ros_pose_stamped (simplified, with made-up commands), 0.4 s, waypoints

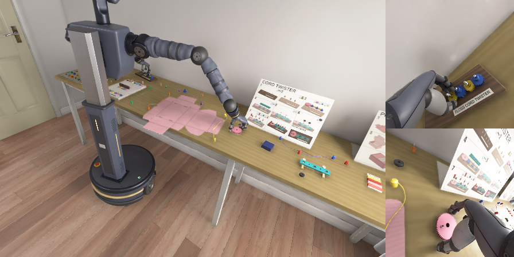R 91 -838 15, 0 0 -100, 63 -78 0, 81, tips 15 -1 124, 24 94 126, 7 94 125, -10 40 66, -21 39 59. L 614 73 34, 0 0 -100, -91 43 0, 18, tips 15 -30 124, 24 -63 125, 6 -63 125, -10 -41 59, -22 -40 54. Base. Camera -963 -806 723, 79 19 -59, 29 -95 8
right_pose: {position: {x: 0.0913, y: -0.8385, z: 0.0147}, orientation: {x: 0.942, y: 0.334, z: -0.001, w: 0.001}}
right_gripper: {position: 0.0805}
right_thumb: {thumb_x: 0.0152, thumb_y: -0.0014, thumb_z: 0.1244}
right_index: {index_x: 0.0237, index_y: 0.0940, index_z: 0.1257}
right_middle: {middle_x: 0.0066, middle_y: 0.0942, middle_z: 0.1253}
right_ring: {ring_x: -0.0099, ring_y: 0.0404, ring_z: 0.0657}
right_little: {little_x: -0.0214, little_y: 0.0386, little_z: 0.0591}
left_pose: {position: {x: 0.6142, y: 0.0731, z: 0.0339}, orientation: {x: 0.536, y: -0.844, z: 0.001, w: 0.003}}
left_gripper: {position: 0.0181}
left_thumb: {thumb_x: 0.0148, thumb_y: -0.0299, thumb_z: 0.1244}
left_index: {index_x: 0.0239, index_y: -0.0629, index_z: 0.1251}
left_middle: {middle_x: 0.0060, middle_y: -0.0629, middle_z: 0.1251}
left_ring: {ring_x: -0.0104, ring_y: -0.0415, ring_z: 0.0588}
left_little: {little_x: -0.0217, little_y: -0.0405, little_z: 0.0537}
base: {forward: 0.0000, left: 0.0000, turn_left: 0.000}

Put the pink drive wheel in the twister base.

right_pose: {position: {x: 0.0914, y: -0.8385, z: 0.0144}, orientation: {x: 0.942, y: 0.334, z: -0.001, w: 0.000}}
right_gripper: {position: 0.0607}
right_thumb: {thumb_x: 0.0152, thumb_y: 0.0106, thumb_z: 0.1244}
right_index: {index_x: 0.0237, index_y: 0.0830, index_z: 0.1257}
right_middle: {middle_x: 0.0058, middle_y: 0.0827, middle_z: 0.1253}
right_ring: {ring_x: -0.0099, ring_y: 0.0404, ring_z: 0.0658}
right_little: {little_x: -0.0205, little_y: 0.0388, little_z: 0.0587}
left_pose: {position: {x: 0.6143, y: 0.0731, z: 0.0340}, orientation: {x: 0.536, y: -0.844, z: 0.001, w: 0.003}}
left_gripper: {position: 0.0156}
left_thumb: {thumb_x: 0.0138, thumb_y: -0.0299, thumb_z: 0.1244}
left_index: {index_x: 0.0239, index_y: -0.0619, index_z: 0.1251}
left_middle: {middle_x: 0.0060, middle_y: -0.0619, middle_z: 0.1251}
left_ring: {ring_x: -0.0106, ring_y: -0.0417, ring_z: 0.0584}
left_little: {little_x: -0.0212, little_y: -0.0404, little_z: 0.0537}
